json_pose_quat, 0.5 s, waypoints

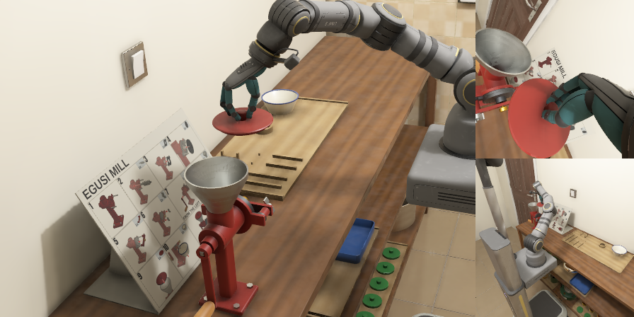R 469 400 356, 0 -1 -100, 87 50 0, 11, tips 13 27 104, 18 50 105, 3 51 104. Base. Camera -65 1498 909, 40 -79 -47, -91 -41 -8
{"arm": {"position": [0.469, 0.400, 0.356], "rotation": [0.002, 0.500, 0.866, -0.003], "gripper": 0.011, "thumb": [0.013, 0.027, 0.104], "index": [0.018, 0.050, 0.105], "middle": [0.003, 0.051, 0.104]}, "base": [0.000, 0.000, 0.000]}

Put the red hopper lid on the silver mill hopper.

{"arm": {"position": [0.469, 0.403, 0.355], "rotation": [0.003, 0.500, 0.866, -0.003], "gripper": 0.000, "thumb": [0.015, 0.043, 0.098], "index": [0.017, 0.041, 0.101], "middle": [0.004, 0.044, 0.101]}, "base": [-0.002, 0.098, 0.004]}
